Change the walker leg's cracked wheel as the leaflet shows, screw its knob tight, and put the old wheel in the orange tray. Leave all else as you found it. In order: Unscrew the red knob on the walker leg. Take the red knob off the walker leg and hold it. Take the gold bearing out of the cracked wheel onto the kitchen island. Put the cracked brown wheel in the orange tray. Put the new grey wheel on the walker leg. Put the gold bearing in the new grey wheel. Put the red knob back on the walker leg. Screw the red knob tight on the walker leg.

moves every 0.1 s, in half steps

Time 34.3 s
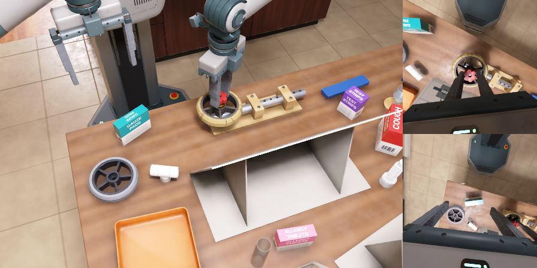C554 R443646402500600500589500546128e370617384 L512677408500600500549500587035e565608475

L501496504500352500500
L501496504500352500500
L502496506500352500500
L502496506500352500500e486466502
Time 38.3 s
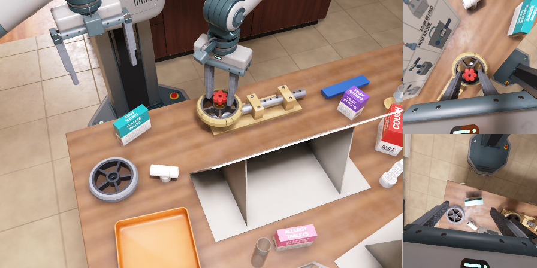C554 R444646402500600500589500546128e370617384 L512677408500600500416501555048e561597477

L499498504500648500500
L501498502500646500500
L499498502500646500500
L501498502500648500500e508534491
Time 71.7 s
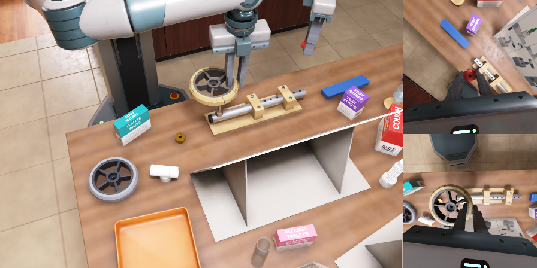C554 R519665409500600499599500511017e434607400 L572660440500600500475500403035e583590524

R412470445500606500500
R412468443501610502500
R414468442501610502500
R417468439501612502500
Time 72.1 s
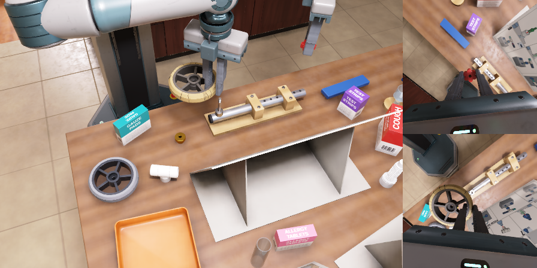C554 R506661400500600499588500453017e421603395 L572660440500600500475500403035e583590524

R421468438501612502500
R423468438500612500500e432472489
R426468435500610500500e435472492
R427468432500610500500e438472496
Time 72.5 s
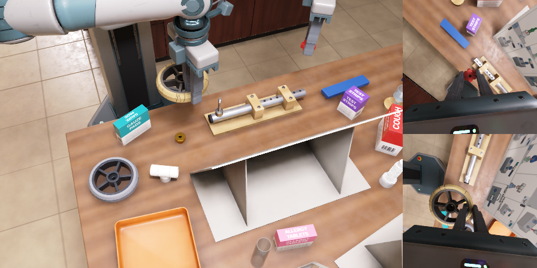C554 R495657391500600500551500414017e409598392 L572660440500600500475500403035e583590524

R433468428501610502500e445478498
R436468427501612502500e456478501
R442468426501612502500e463480503
R443468423500612500500e468480503
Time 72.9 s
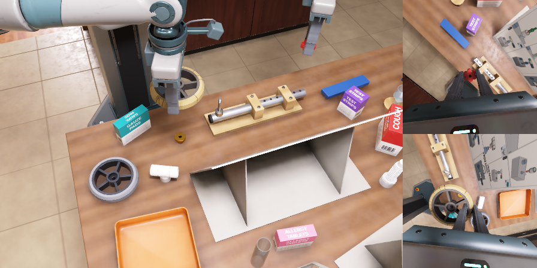C554 R484651378499600500484500401017e400594392 L572660440500600500475500403035e583590524

R449470419498610501500
R450468417498610501500
R454470416500610500500
R458468415500612500500
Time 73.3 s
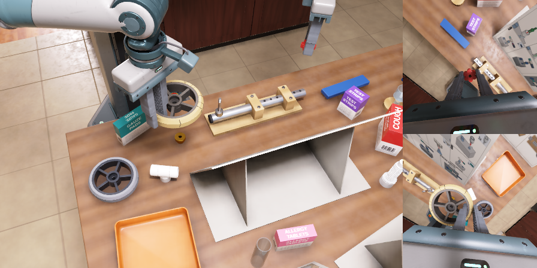C554 R477647366499600501435500424017e396591393 L572660440500600500475500403035e583590524

R461468412498612501500
R465470410498612501500
R470472407498610501500
R472480406498610501500
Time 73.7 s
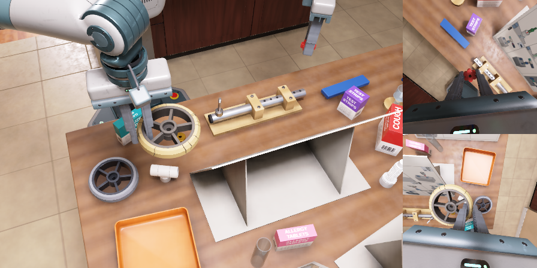C554 R470642350500600501401500484017e399590394 L572660440500600500475500403035e583590524

R476500407498604501500
R480528412498598501500
R483562415498592501500
R483588422498588501500
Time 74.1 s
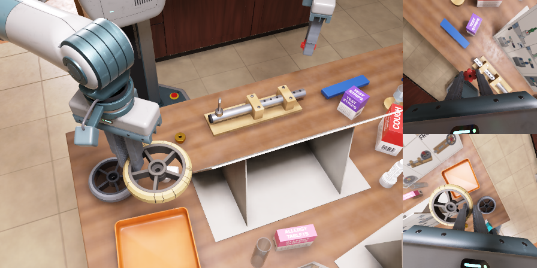C554 R467643337500600501406499533017e407595394 L572660440500600500475500403035e583590524

R486592431498574501500
R488580445498560499500
R492554465498540499500
R494532481498524499500
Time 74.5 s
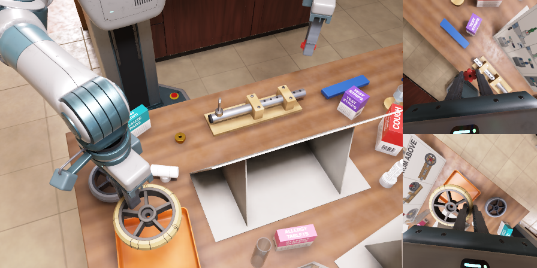C554 R465658325500600501428499570017e413604391 L572660439500600500475500403035e583590524

R496514493498512501500
hold
hold
hold
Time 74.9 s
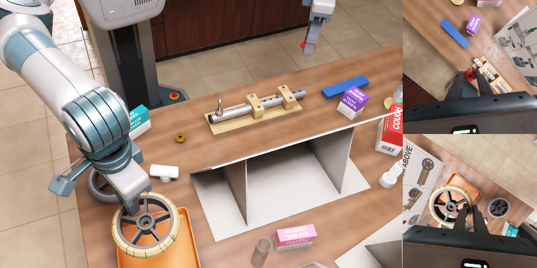C554 R465660324500600501432499574017e414606391 L572660440500600500475500403035e583590524

R497498503499500498500
hold
hold
R499520502
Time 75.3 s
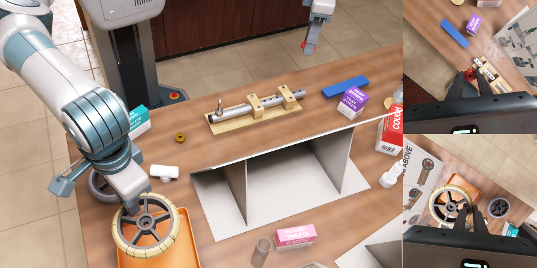C554 R465660324500600501432499574017e414606391 L572660440500600500475500403035e583590524

R502546499498500499500
R501580498
R501604496497500497500
R499618498e484550480
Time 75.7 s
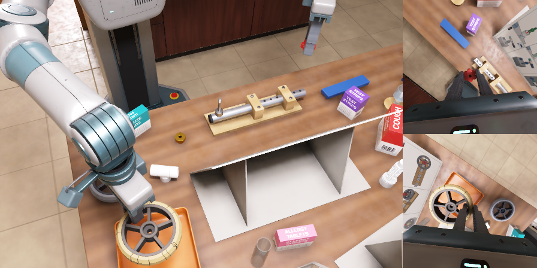C554 R466671323500600500432500574017e411610389 L572660440500600500475500403035e583590524

R500622500e488552481
R499614502
R499600504
R497580503
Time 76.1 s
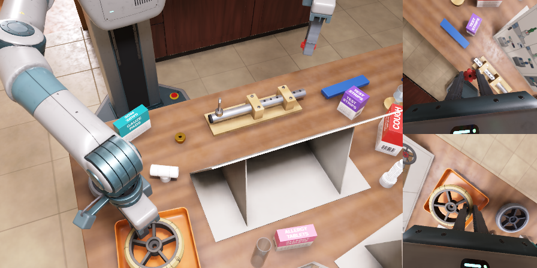C554 R466690323501600499432501574017e408617386 L572660439500600500475500403035e583590524

R497560503
R497544503
R497536503
R497522503500500500500
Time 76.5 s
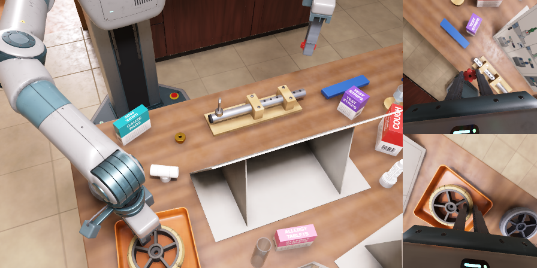C554 R466698323501600499432501574017e407621385 L572660439500600500475500403035e583590524

R499512502
R499502502
hold
hold
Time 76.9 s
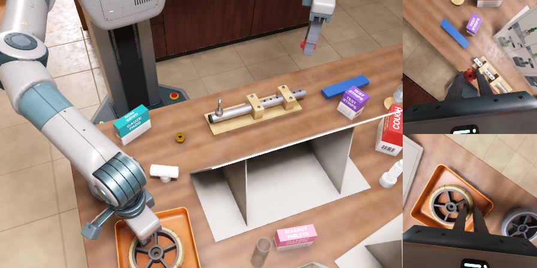C554 R466701323501600499432501574017e407622385 L572660440500600500475500403035e583590524

R499502502500500500515
R499502502500500500512
hold
hold
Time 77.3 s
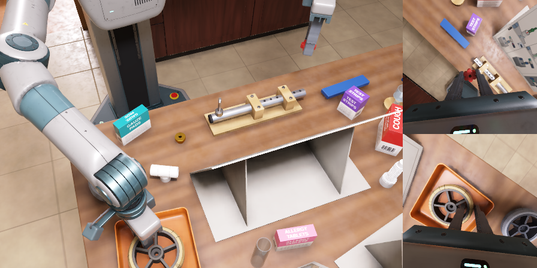C554 R466701323500600500432500574029e408623385 L572660439500600500475500403035e583590524

R497480503
R497452503
R497418503
R497388503
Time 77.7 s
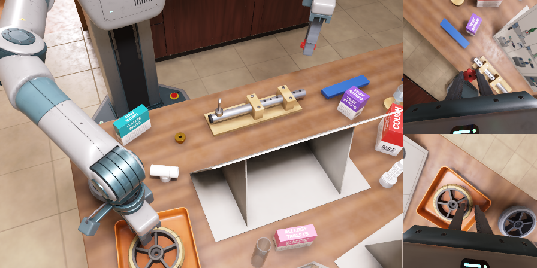C554 R466693323501600499432501574029e407620386 L572660439500600500475500403035e583590524

R499368502
R497358505
R491372519
R479404542
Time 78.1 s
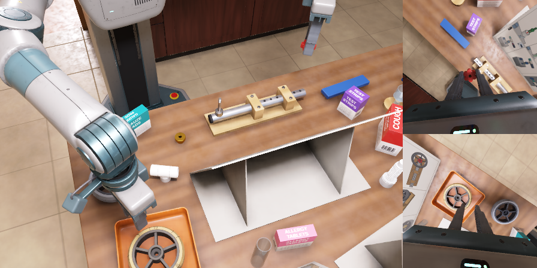C554 R466672324501600499432501574029e409610388 L572660440500600500475500403035e583590524

R470436566
R458466588
R449488609
R449504609e389462504
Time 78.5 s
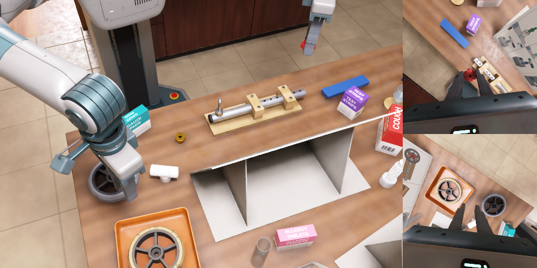C554 R460667337500600499432501574029e393600389 L572660440500600500475500403035e583590524

R456512597e410474506
R469514570e443486505
R480512546e470496503
Re488500502
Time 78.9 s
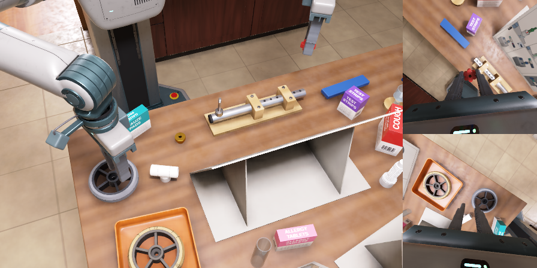C554 R455669348501600499432501574029e380595390 L572660440500600500476500403035e583590524

R495502512
R496498507502500499500
R497498505
hold
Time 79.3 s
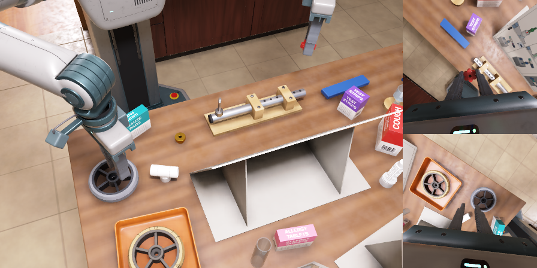C554 R455669349501600500432501574029e379595390 L572660439500600500475500403035e583590524

hold
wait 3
R501500502
hold
hold
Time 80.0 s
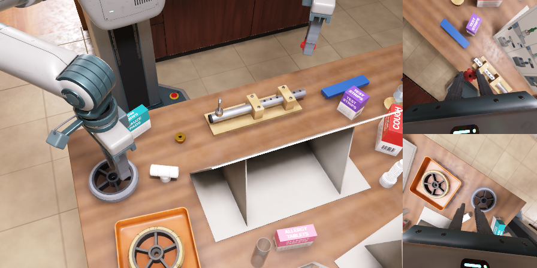C554 R455669349501600500432501574029e380595390 L572660439500600500475500403035e583590524

hold
R499522511500484500500
R499548519500468500500
R500578527500452500500
R500596529499448498500
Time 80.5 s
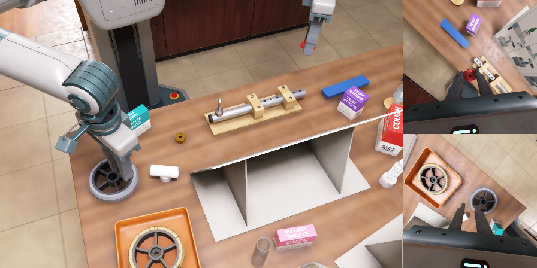C554 R456675351500600500423500564029e379598389 L572660440500600500475500403035e583590524

R499596525499460498500
R498582515
R498554509500490500500
R499532504
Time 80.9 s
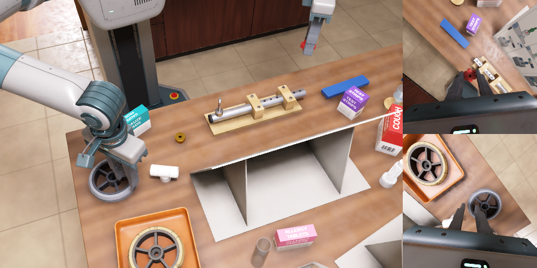C554 R456689354501600500413501550029e377605386 L572660439500600500475500403035e583590524

R499514502
hold
hold
hold
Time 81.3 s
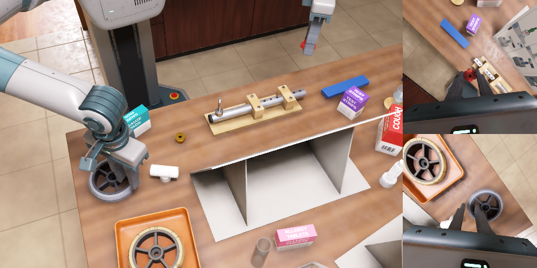C554 R456691354501600500413501549029e378606386 L572660440500600500475500403035e583590524

hold
R498520501
R498540501
R496554501
R498554501
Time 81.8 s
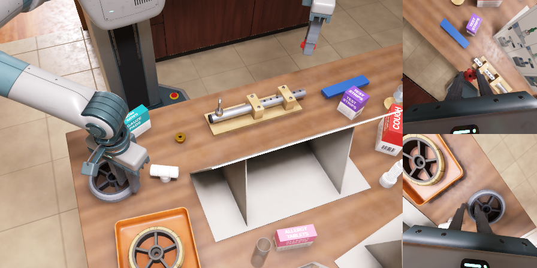C554 R456696354501600500413500549029e378609385 L572660440500600500475500403035e583590524

R498540501
R499526502
R499510502
hold
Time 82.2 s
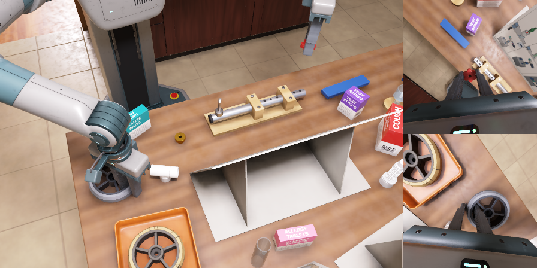C554 R456702354501600500413500549029e378612384 L572660439500600500475500403035e583590524

hold
R498500501500500500470
hold
hold
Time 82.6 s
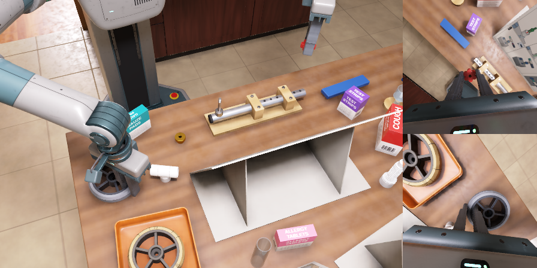C554 R456702354501600500413501549016e378612384 L572660440500600500475500403035e583590524

hold
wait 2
R498478501
R498456501e504474507
R499426502e503464510
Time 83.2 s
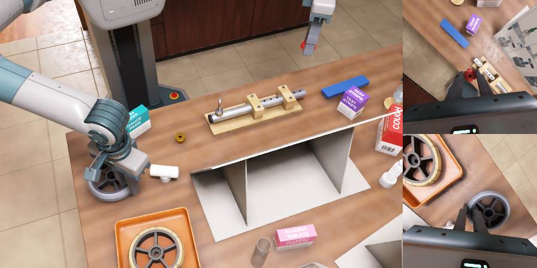C554 R456699354501600500413501549016e378611385 L572660439500600500475500403035e583590524

R499406502e504454513 L497496503
R497394503
R499392502
R499404502
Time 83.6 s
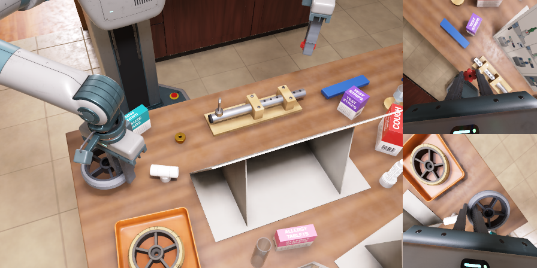C554 R456683354501600500413501549016e377603387 L571660440500600500475500403035e583590524

R499420502501500502500
R499446502
hold
hold
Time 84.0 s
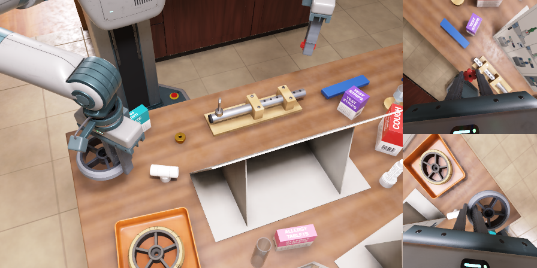C554 R456675354500600500413500549016e378598389 L572660440500600500475500403035e583590524

hold
hold
R501472504
R507450508
R533438528500498500500
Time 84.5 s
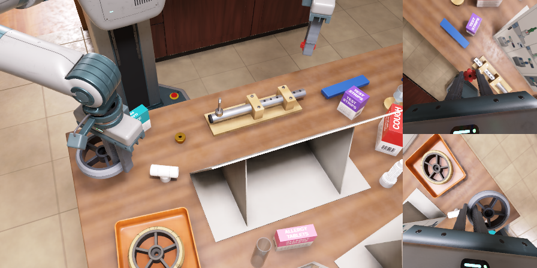C554 R456672354500600500413500549016e378597389 L571660439500600500475500403035e583590524

R561446549
R587464566500496500500
R600482576501494502500
R608494580500494500500e594486514
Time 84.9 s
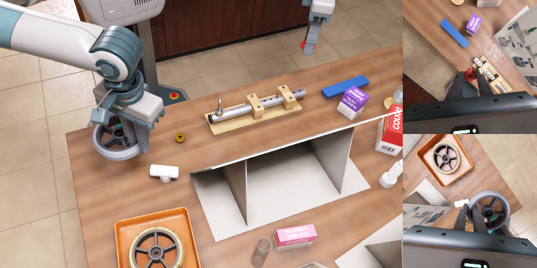C554 R468665363500600500412500547016e387593391 L571660440500600500475500403035e583590524

R608498582500494500500e599488516
R608500582500494500500e600492520
R608500582500494500500e602500521
R608500582502494499500e604502525
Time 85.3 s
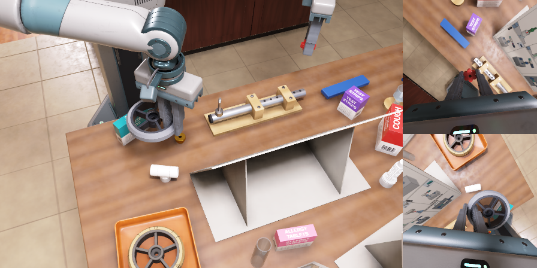C554 R486665375500600500410500545016e403591394 L572660440500600500475500403035e583590524

R608500582502494499500
R606500583500494500500
R606500583500494500500
R606500583499494498500
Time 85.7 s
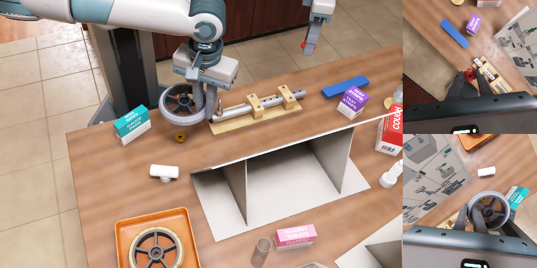C554 R504666388500600500409500542016e419591399 L572660440500600500475500403035e583590524

R605498579499494498500
R592500570
R577500560500496500500
R552498541
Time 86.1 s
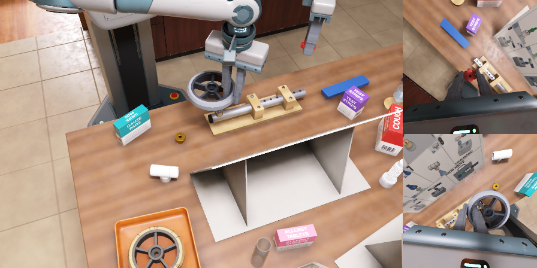C554 R520666400500600500408500539016e435592406 L572660440500600500475500403035e583590524

R531498526
hold
hold
hold
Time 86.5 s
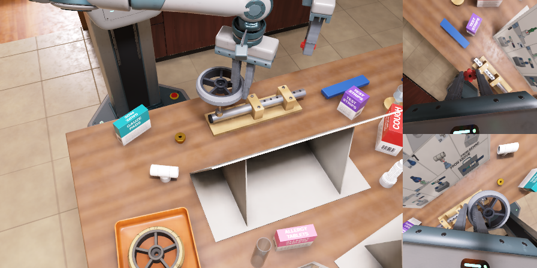C554 R524666403500600500408500539016e439593409 L572660440500600500475500403035e583590524

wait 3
R496496501
R494496500
hold
hold
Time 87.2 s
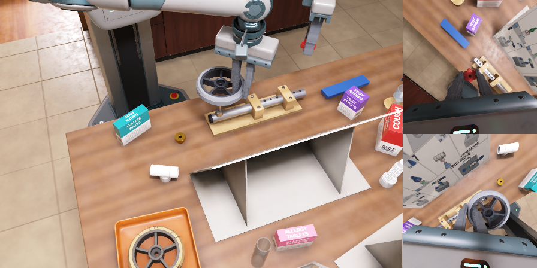C554 R524666403500600500408500539016e439593409 L572660440500600500475500403035e583590524

R496496501
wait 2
R497516503
R497534503500498500500
R497542503
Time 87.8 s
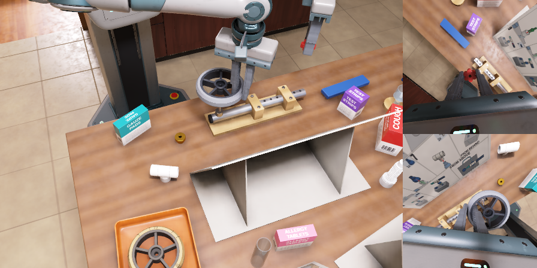C554 R524667403500600500408500538016e439594408 L572660440500600500475500403035e583590524

R499538502
R499530502
R497524503
R496516501
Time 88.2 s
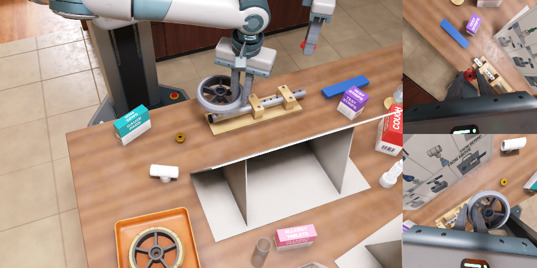C554 R524674403500600500407500538016e439597407 L572660440500600500475500403035e583590524

hold
hold
hold
hold
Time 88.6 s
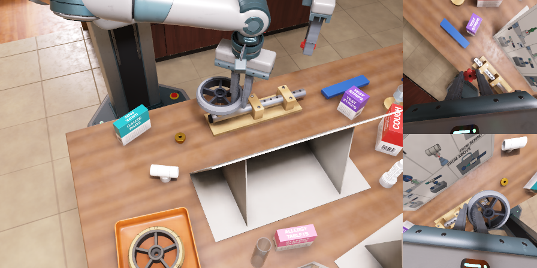C554 R524676403500600500407500538016e439597407 L572660440500600500475500403035e583590524

R498498499
R498496501
hold
hold
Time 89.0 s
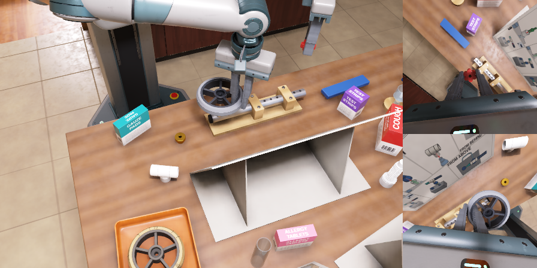C554 R524676403500600500407500538016e439597407 L572660440500600500475500403035e583590524

R497496503
hold
R495496504
hold
R495496504
hold
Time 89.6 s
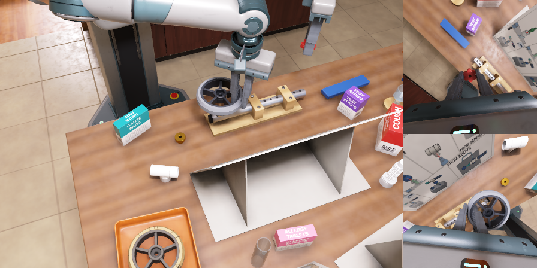C554 R524676403500600500407500538016e439597407 L572660439500600500475500403035e583590524

R494496502
hold
R494496500
hold
R496498499
hold
R498498501
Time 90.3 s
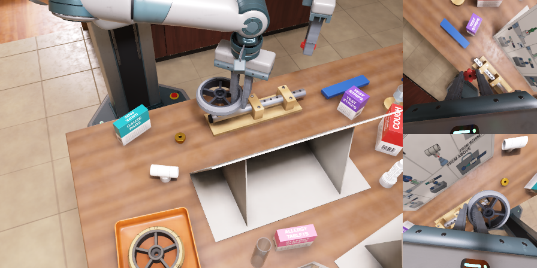C554 R524676403500600500407500538016e439597406 L572660440500600500475500403035e583590524

hold
R497498503
hold
hold
hold
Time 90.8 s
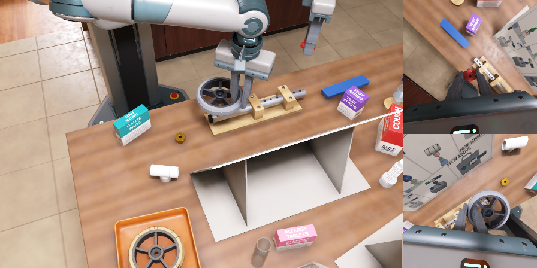C554 R524676403500600500407500538016e439597407 L572660440500600500475500403035e583590524

R496514501
R496532501
R496546501
R496548501
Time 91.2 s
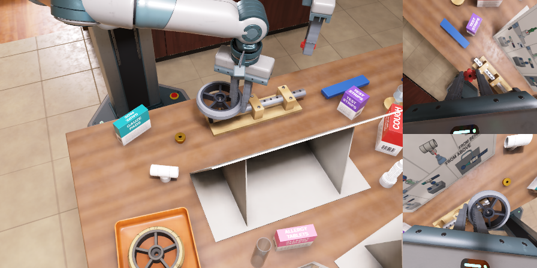C554 R524681403500600500407500538016e439599406 L572660440500600500475500403035e583590524

R497546503
R497538503
R496524501
hold
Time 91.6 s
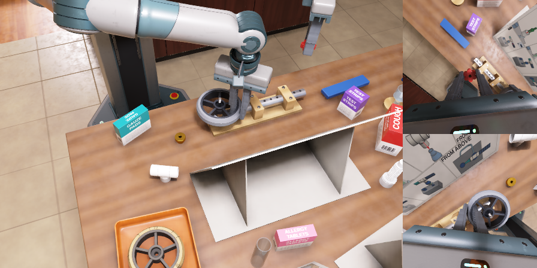C554 R524687403500600500407500538016e440603405 L572660439500600500475500403035e583590524

hold
hold
R496500501500500500515
R496500501500500500513
